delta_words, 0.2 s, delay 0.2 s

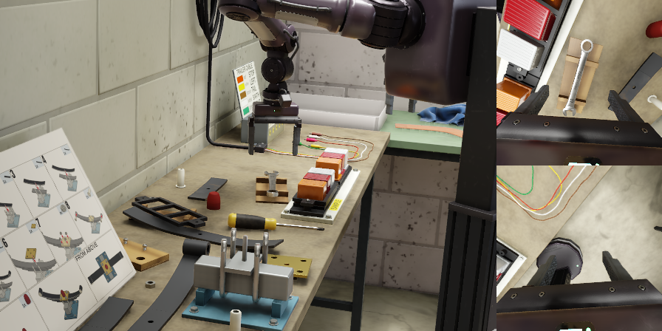R 477 443 2433, 0 100 0, 85 0 53, 79. L 87 493 2050, 0 100 0, -99 0 -15, 103. Base. Camera 609, 1 25 97, 100 -5 0

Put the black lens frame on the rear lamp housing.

R up 1 tipaway 0 L left 69 up 1 near 69 ccw 9 B500500500
